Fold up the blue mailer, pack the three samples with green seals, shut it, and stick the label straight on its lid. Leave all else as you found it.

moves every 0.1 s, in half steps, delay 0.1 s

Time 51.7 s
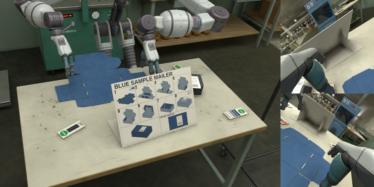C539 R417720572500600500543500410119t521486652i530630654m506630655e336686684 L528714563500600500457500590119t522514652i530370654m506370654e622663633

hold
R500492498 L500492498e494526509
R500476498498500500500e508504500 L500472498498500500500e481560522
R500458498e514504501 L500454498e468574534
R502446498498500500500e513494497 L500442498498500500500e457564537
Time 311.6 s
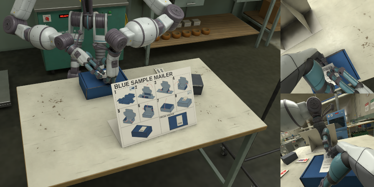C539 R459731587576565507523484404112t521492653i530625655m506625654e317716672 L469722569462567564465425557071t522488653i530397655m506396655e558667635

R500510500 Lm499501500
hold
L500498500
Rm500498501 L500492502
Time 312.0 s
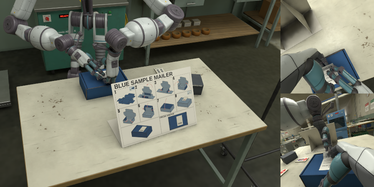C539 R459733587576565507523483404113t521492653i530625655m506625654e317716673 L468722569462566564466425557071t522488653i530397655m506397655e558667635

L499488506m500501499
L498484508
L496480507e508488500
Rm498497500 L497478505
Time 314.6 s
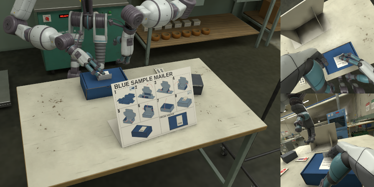C539 R460731587574567508524485404112t521492653i530625655m505623655e317716671 L488697583462567563465426557071t522488653i530397655m506397655e574653648

R517474481504496517500m501501500 L593478560e559440591
R520486476502496517500 L593478560
R520496474502494517500 L588478557
R517506477502494517500 L556486535
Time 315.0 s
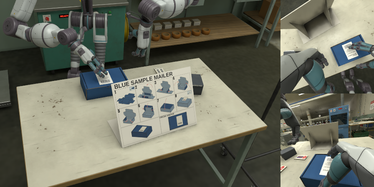C539 R463727583565575512529490405112t521492653i530625655m506624655e322714660 L508692596462567564465426557071t522488653i530397655m506397655e587640668

R514514483503496515500 L520496513
R508520492502498511500
R503518495
R500516498
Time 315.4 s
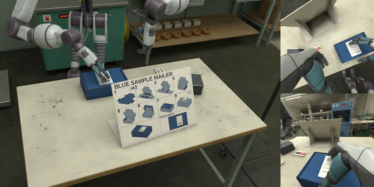C539 R465730580557581515532495405112t521492653i530625655m506624655e326712652 L513691599462567564466425557071t522488653i530397655m506397655e591635675

R502512502
R502510502m499501500
hold
hold
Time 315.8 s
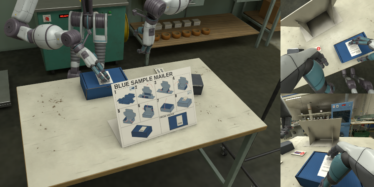C539 R465731580557581513532493405112t521492653i530625655m507625654e326713653 L513690600462567564466425557071t522488653i530397655m506397655e591635675

Rm498500500
hold
hold
R505490505
R506476512m498500501
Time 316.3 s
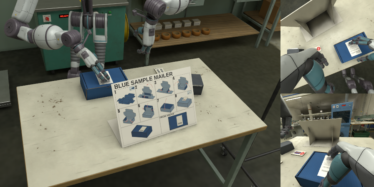C539 R465731580557581513532493405112t521492653i530625655m507625654e326713653 L513690600462567564466425557071t522488653i530397655m506397655e591635675

R494476534e486498507
R481490555m501500500e471500528
R483508547
R491518523
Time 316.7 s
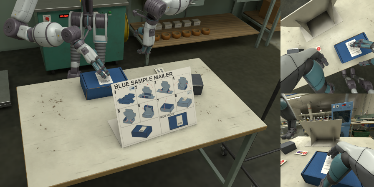C539 R464728587557581514532494405112t521492653i530625655m505625655e324713656 L513691599462566564466425557071t522488653i530397655m506397655e591635675

R499522506
R500520500
hold
hold
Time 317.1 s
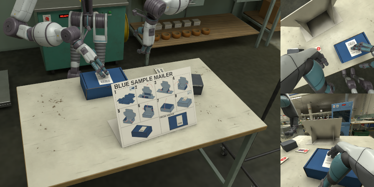C539 R463731590557581514532494405112t521492653i530625655m507624654e322714659 L513690599462567564466425557071t522488653i530397655m506397655e591635675

R502508500m498500501
R502504500
R502492502
R498480508m498500501
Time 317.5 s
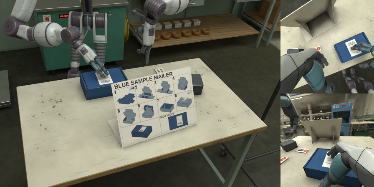C539 R463731590557581513532493405112t521492653i530625655m507625654e322714660 L513690600462567564466425557071t522488653i530397655m506397655e591635675

R489478532m499499500
R477488554
R481506547m501500500
R491518521m501500500
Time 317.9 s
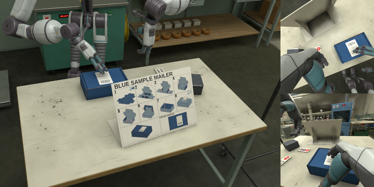C539 R460728596557581514532494405112t521492653i530625655m505624655e320714663 L513691599462567564466425557071t522488653i530397655m506397655e591635675

R499522504
R500518498
R500512498
hold
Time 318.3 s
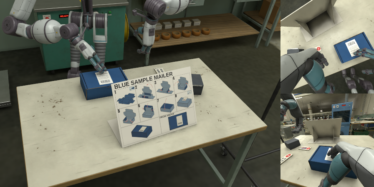C539 R459731599557581514532494405112t521492653i530625655m507623654e318715666 L513690599462567564466425557071t522488653i530397655m506397655e591635675

Rm498502500
Rm497501500
Rm497501500
hold
Rm497502501
Rm496502501
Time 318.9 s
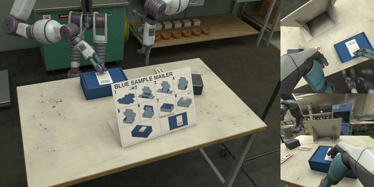C539 R459731599558581513532493405112t521492653i530625655m507624654e318715667 L513690600462567564466425557071t522488653i530397655m506397655e591635675

R500506500e498496489
R500492500
R497472497
R474442486
R448424476m502499500
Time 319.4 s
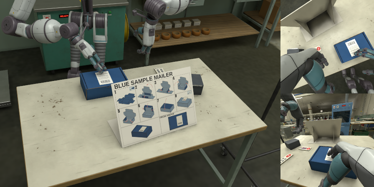C539 R459728599557581514532494405113t521492653i530625655m503626655e318714665 L513691599462567564466425557071t522488653i530397655m506397655e591635675

R426428463
R419444451e429438470
R414456444
R413460439
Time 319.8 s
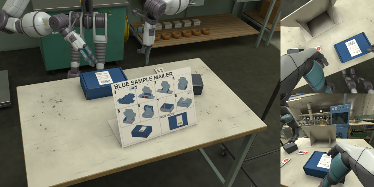C539 R445714592557581514532494405113t521492653i530625655m505625655e306704659 L513690599462567564466425557071t522488653i530397655m506397655e591635675

R413460439
R413458439
R411460441
R416464444
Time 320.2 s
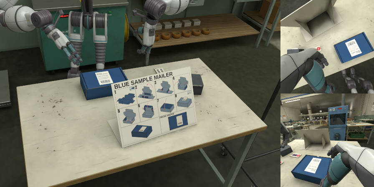C539 R427705579557581514532494405113t521492653i530625655m505625655e292690656 L513690599462567564466425557071t522488653i530397655m506397655e591635675

R446476465
hold
hold
hold
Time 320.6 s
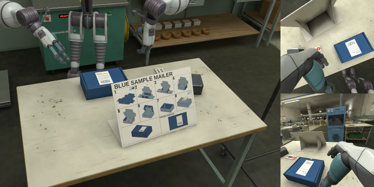C539 R415700571557581514532494405113t521492653i530625655m505625655e285682656 L512690599462567564466425557071t522488653i530397655m506397655e591635675

hold
hold
hold
hold
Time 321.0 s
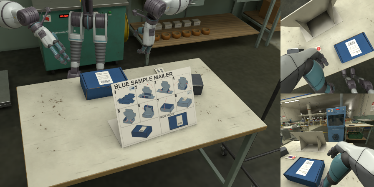C539 R415700571557581514532494405113t521492653i530625655m505625655e285682656 L513690599462567564466425557071t522488653i530397655m506397655e591635675

hold
R500500498
hold
hold
hold
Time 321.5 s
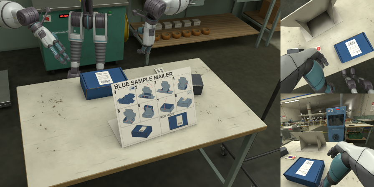C539 R415700571557581514532494405113t521492653i530625655m505625655e285682656 L513690599462567564466425557071t522488653i530397655m506397655e591635675

hold
hold
hold
hold
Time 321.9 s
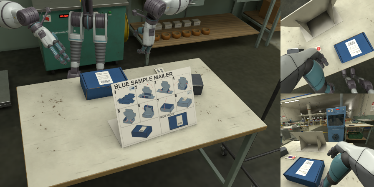C539 R415700571557581514532494405113t521492653i530625655m505625655e285682656 L513690599462567564466425557071t522488653i530397655m506397655e591635675

hold
hold
hold
hold
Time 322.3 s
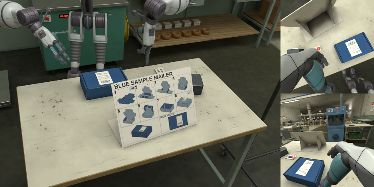C539 R415700571557581514532494405113t521492653i530625655m505625655e285682656 L513690599462567564466425557071t522488653i530397655m506397655e591635675

done
